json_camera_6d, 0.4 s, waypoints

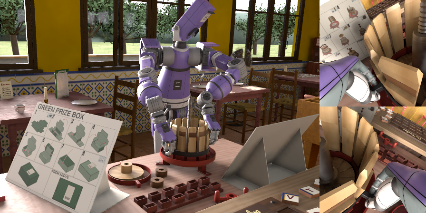R 37 202 1481, -6 87 48, 57 43 -70, 11, tips 15 30 126, 18 56 123, 4 57 124, -10 41 62. L 239 178 1625, -21 95 23, -57 -30 76, 11, tips 15 -32 125, 22 -58 123, 4 -58 123, -10 -40 62. Base. Camera 616, 3 -98 -22
{"right": {"position": [0.037, 0.202, 1.481], "rotation": [0.820, -0.234, 0.523, 0.570, 0.427, -0.702], "gripper": 0.011, "thumb": [0.015, 0.030, 0.126], "index": [0.018, 0.056, 0.123], "middle": [0.004, 0.057, 0.124], "ring": [-0.010, 0.041, 0.062]}, "left": {"position": [0.239, 0.178, 1.625], "rotation": [-0.795, -0.030, -0.606, -0.570, -0.305, 0.763], "gripper": 0.011, "thumb": [0.015, -0.032, 0.125], "index": [0.022, -0.058, 0.123], "middle": [0.004, -0.058, 0.123], "ring": [-0.010, -0.040, 0.062]}, "base": [0.000, 0.000, 0.000]}

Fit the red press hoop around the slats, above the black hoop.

{"right": {"position": [0.023, 0.181, 1.473], "rotation": [0.819, -0.242, 0.520, 0.571, 0.436, -0.696], "gripper": 0.035, "thumb": [0.015, 0.021, 0.124], "index": [0.020, 0.072, 0.125], "middle": [0.005, 0.070, 0.125], "ring": [-0.010, 0.040, 0.065]}, "left": {"position": [0.257, 0.158, 1.630], "rotation": [-0.790, -0.027, -0.613, -0.575, -0.316, 0.755], "gripper": 0.034, "thumb": [0.015, -0.021, 0.124], "index": [0.023, -0.071, 0.125], "middle": [0.005, -0.071, 0.124], "ring": [-0.010, -0.040, 0.065]}, "base": [0.001, -0.001, 0.001]}
